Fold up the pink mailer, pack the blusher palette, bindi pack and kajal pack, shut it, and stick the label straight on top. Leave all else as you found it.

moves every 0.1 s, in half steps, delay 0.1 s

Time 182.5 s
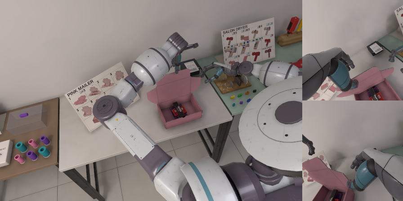C550 R560745495417550475471500596044t521526654i530591655m505591654e694699406 L510709483502600492529492405044t522474653i530410654m506409655e436672380

hold
hold
hold
R500500502
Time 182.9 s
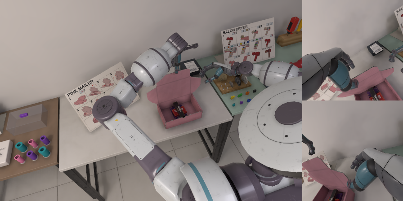C550 R560745494417550475471500596044t521526654i530591655m505591654e694699406 L510709483502600493529492405044t522474653i530410654m506409655e436672380

hold
hold
hold
R500502500 L500500500e502512502
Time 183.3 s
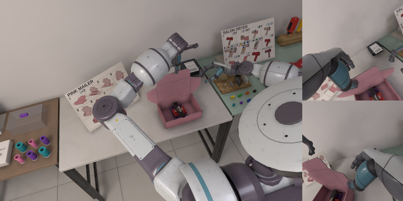C550 R560745495417550475471500596044t521526654i530591655m505591654e694699407 L510709483502600493529493405044t522474653i530410654m506409655e436672380

Le507536505
Le512554508
Le516558509
Le520558508
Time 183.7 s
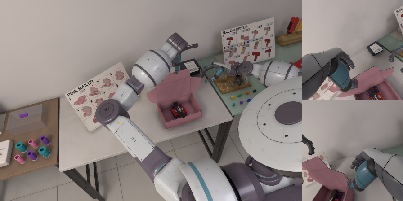C550 R560746495417550475471500596044t521526654i530591655m505591654e694699407 L510709483502600493529492405044t522474653i530410654m506409655e438679381

Le522558507
Le522554507
hold
hold
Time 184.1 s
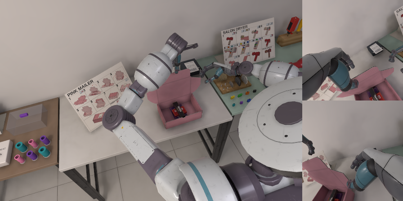C550 R560746495417550475471500596044t521526654i530591655m505591654e694699407 L510709483503600493529492405044t522474653i530410654m506409655e442691382

hold
hold
hold
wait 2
Re500520492
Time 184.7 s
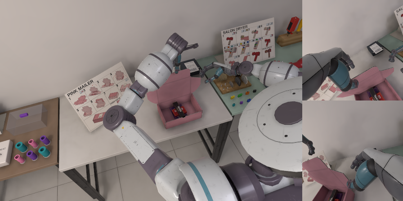C550 R560745495417550475471500596044t521526654i530591655m505591654e694699407 L510709483502600493529493405044t522474653i530410654m506409655e442692382

Re499536488
Re497542486
Re495542487
Re495542485
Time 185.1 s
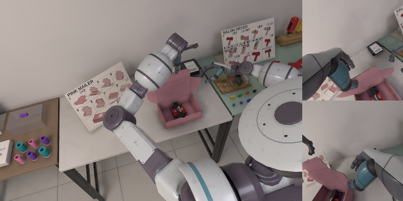C550 R560746495417550475471500596044t521526654i530591655m505591654e694705405 L510709483502600493529492405044t522474653i530410654m506409655e442692382

Re493546485
R500500500e490548484
Re488550484
Re486550483
